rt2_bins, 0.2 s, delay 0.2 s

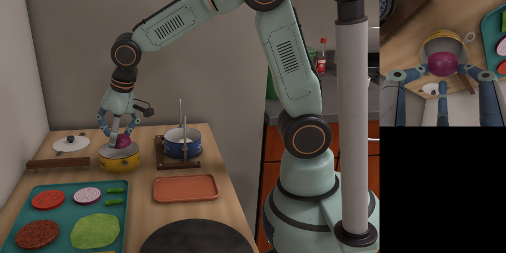R 471 -29 87, 24 -9 -96, 77 62 14, 45, tips 0 -37 146, 31 21 146, -15 9 141. Base. Camera 230 860 510, 3 -91 -40, -100 -3 -1

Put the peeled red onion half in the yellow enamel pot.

0 128 128 120 128 128 128 200 128 128 128 128 128 128 128 128 128 128 128 128
